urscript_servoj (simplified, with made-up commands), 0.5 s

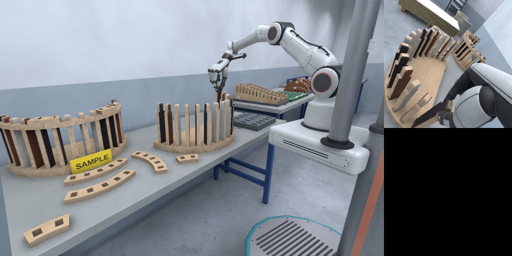R joints 8 49 51 1 112 -147, 720 38 235, 1 3 -100, -15 99 3, 7, tips 22 47 176, 22 86 178, 9 64 90, -14 61 80, -31 60 72. Torso joints 531. Base. Camera -341 849 402, 83 -47 -31, -50 -87 -2
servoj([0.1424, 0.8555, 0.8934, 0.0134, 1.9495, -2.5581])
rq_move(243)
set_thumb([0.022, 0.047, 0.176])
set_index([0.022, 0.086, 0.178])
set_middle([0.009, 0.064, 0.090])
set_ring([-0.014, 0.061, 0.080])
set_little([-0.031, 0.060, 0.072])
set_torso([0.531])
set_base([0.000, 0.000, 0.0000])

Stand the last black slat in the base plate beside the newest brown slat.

servoj([0.1439, 0.8612, 0.9293, 0.0344, 1.9052, -2.5613])
rq_move(255)
set_thumb([0.025, 0.070, 0.168])
set_index([0.026, 0.064, 0.170])
set_middle([0.009, 0.064, 0.089])
set_ring([-0.014, 0.061, 0.079])
